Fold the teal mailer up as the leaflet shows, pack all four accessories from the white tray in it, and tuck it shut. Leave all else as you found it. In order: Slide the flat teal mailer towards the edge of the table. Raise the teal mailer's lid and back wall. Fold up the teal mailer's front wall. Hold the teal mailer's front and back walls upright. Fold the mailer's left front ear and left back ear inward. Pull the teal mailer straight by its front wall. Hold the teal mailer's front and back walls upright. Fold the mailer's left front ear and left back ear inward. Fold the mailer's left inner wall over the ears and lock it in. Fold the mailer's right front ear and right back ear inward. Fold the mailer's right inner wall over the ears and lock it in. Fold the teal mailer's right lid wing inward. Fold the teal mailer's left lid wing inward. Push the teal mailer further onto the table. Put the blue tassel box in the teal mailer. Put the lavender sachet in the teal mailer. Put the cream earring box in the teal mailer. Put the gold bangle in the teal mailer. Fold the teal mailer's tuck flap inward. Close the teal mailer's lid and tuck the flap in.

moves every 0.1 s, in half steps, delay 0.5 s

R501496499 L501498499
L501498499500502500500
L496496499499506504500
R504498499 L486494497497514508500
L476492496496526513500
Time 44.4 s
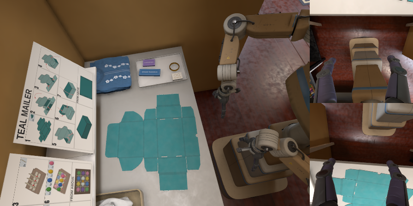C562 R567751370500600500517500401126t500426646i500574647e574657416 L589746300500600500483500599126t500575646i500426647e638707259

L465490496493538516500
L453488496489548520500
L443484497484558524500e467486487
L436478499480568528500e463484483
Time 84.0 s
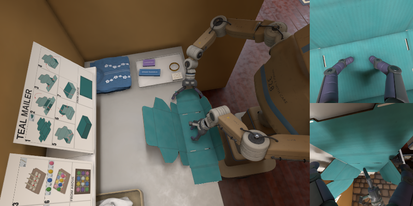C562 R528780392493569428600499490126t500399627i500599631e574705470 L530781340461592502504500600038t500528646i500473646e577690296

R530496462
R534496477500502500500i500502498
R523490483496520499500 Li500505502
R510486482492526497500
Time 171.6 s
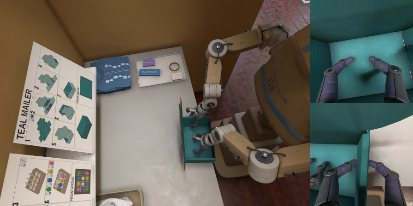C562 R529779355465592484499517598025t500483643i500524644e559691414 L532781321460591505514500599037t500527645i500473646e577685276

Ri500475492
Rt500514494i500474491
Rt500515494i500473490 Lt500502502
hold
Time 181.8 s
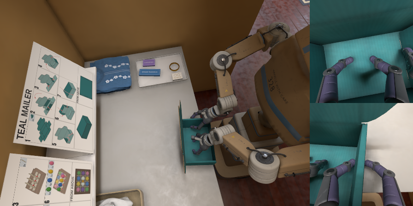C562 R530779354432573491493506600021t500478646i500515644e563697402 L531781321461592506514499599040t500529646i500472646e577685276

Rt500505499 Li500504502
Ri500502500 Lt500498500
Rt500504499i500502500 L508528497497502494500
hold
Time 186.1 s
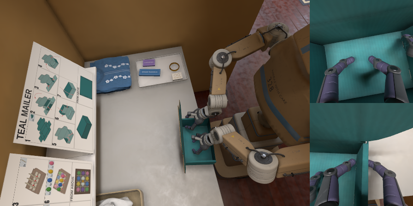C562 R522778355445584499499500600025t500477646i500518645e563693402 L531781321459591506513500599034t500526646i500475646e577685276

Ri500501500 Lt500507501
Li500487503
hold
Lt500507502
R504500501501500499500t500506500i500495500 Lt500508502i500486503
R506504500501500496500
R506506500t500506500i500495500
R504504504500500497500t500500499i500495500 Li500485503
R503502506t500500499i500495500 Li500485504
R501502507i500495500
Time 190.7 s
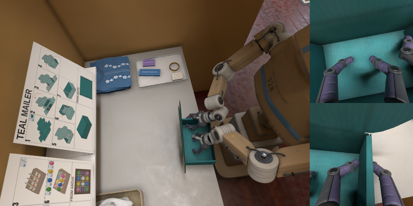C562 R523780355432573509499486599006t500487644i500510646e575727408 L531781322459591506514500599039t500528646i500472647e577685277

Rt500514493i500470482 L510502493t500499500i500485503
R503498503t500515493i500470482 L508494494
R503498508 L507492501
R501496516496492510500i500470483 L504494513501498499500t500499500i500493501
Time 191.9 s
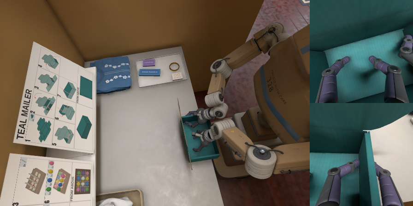C562 R523780360429570506495487599003t500489643i500509646e573728414 L532779325461592505511500599048t500527646i500462649e577684280

R500496517500496503500 L501498516
hold
L503498500
hold
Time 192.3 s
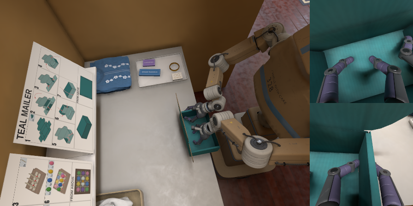C562 R522780369428570501489487598003t500489643i500509646e572728424 L532779335462592502505500600038t500527646i500473647e576685289

hold
hold
hold
L503498497
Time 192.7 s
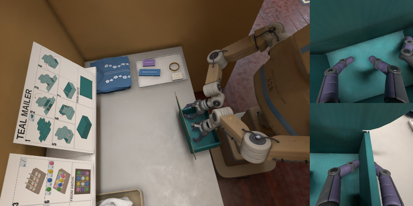C562 R521780372428570500486487598003t500489643i500509646e570726429 L532779338462592502503500600037t500527646i500473647e576686294

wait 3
R503496500499506501500 L501500499
R503496500499510501500 L501500496
R503496497500512503500 L501500493
R503496497500512503500 L501502496499500499500
L503510497
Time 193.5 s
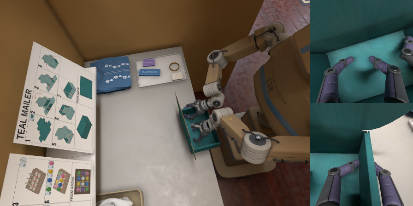C562 R521780372428570500486486598003t500489643i500509646e570726429 L532779337461592502503500600037t500527646i500473647e576686293

L504518499
L504518499
L504524499
hold
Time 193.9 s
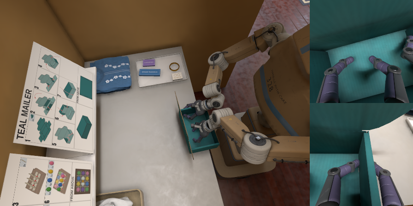C562 R521780372429570503491487599003t500489643i500509646e572728427 L532779337462592502503500600037t500527646i500473647e576686293

hold
Rt500519490i500467479
Rt500522488i500463475e492488489
Rt500523487i500463474e483476480 Li500502501
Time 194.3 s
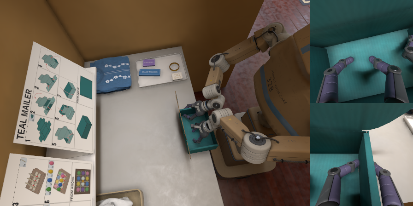C562 R521780372429570505495487599003t500489644i500509646e573729425 L532781336461592501503500600037t500527646i500473646e576687293

Re480470477
Re480466477
Re479460476 Lt500501502i500502502
Re480458477
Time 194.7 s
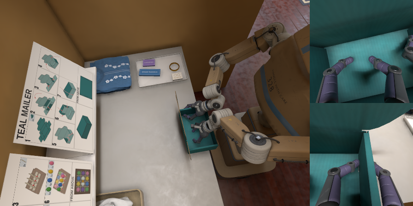C562 R521780372429570505495487599003t500489644i500509646e572729425 L532781336461592501503500600038t500527645i500472646e576687293

Re482456476 Li500503502
R510490479496498501500t500512494i500479489e475426458
R511482480t500501500i500499500e470376428
R500468503494496494500t500496500i500500499e470362462 Lt500502502
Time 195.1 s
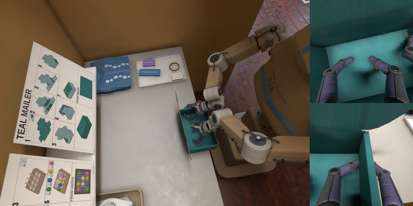C562 R521780372429570505495487599003t500489643i500508646e568723422 L532781336461592502504500600038t500527645i500472646e576687293

R490456516486488480500t500492502i500499498e470384549
R504438516483486469500t500486502i500510498 Lt500503501i500504501
R530410510490490465500t500471501i500525499
R544402507499496465500t500467500i500527500e501402533 Li500504501
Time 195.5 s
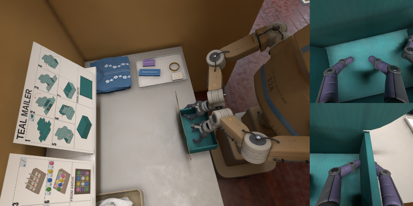C562 R522780371428570503493489599004t500492642i500512648e563711416 L532781337461592501504500600037t500526646i500472646e576687293

R541412507500502466500t500483500e508404517 Lt500503501
R527434516487516465500t500497501e510432544
R507456530466534463500e508476591
R496472538453546462500e511506613
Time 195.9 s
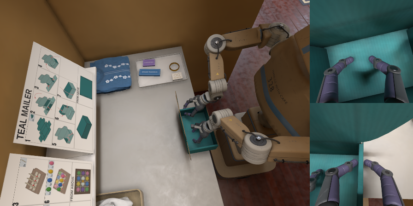C562 R523770373439579492485499599020t500480645i500517646e557688421 L532781336461592502504500600037t500527646i500473647e576687293

R491484540453548465500
R493488535458544469500
R493490533459544470500 Lt500502501
R494492534460546469500
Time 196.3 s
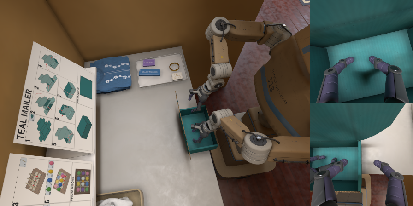C562 R530754375459591489493509599066t500458646i500540646e558670429 L532781336461592501504500600037t500528646i500474646e576687293

R494492534462546467500 Li500503501
R493492533463546466500
R493494533463544466500 Lt500502502
R490494533465544467500
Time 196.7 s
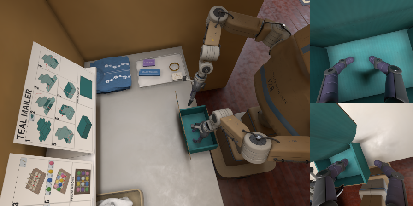C562 R529751383475592470531537587065t500459646i500541646e561673451 L532781336461592501503500600037t500527646i500473646e576687293

R484494530466544469500 Lt500502502
R480494525469542469500
R477494525469544469500 Li500504501
R469494525467544470500
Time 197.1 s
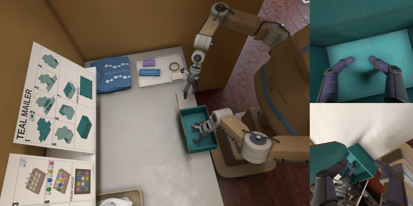C562 R528750389482587454563546563065t500459646i500541646e568680466 L532781336461592501503501600037t500527646i500473646e576687293

R455494523463544472500
R445494518462542473500
R442494518463542475500
R429496514465538476500 Lt500503501
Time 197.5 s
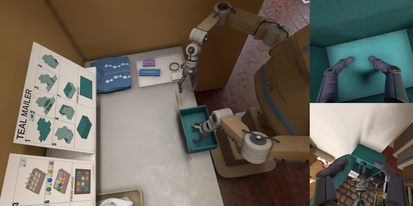C562 R524749396484576437590537522065t500459646i500541646e574686475 L532781336461592501504500600037t500527646i500473647e576687293

R408498504469528480500 Li500505501
R398504489479516487500
R401508472492504494500
R432506449
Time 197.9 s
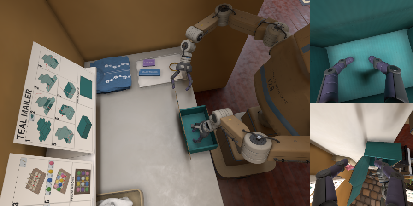C562 R513747400477562425597517484065t500459646i500541646e578691479 L532781336461592501504500600037t500526646i500473647e576687293

R475500421
R503498426 Lt500503502
R509498460501500501500
hold
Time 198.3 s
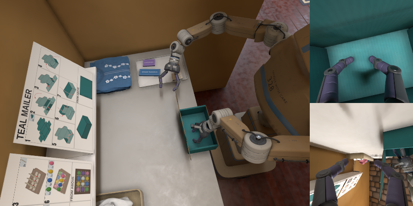C562 R494748400472550418594499467065t500459646i500541646e572697470 L532781336461592501503500600037t500527646i500473647e576687293

Lt500503501
hold
Li500505500
hold
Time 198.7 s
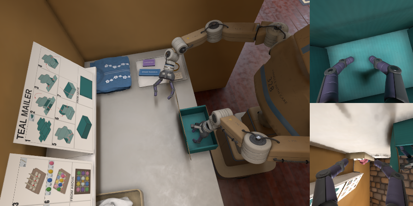C562 R488749388472550418594499467065t500459646i500541646e564698456 L532781336461592501503500600037t500527646i500473647e576687293

R501496496
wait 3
R537494500
R571490503e542506579
R588488503e549504583
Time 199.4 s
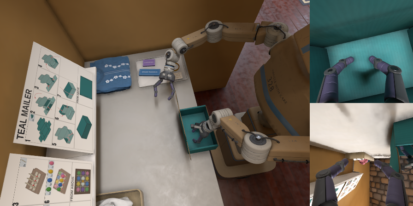C562 R489749387472551418595500467065t500459646i500541646e564698455 L532781336461592501503500600037t500527646i500473646e576687293

R586488493
R583488479 Lt500503502
R575488465
R554492443i500503500
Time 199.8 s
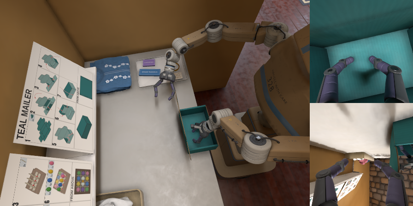C562 R491748387472551418595500467065t500459646i500541646e565698459 L532781336461592501504500600037t500527646i500473646e576687293

R528496426i500504500
R503500415
R482504417i500505501
R468504434i500505501
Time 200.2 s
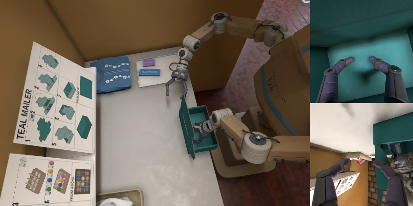C562 R508746386471551419594500467063t500459646i500538647e575699473 L532781336461592501504500600037t500527646i500473646e576687293

R460504452 Li500505501
R458504469
R462502479
R476500487i500499500
